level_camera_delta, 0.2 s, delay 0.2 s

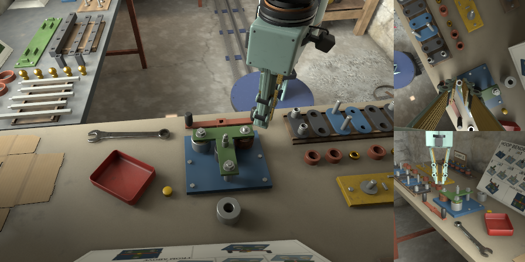R 137 448 429, 0 100 0, -49 0 -87, 18. Camera 562, -4 76 65, 100 5 0

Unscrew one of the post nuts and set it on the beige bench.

R522518503500574499482
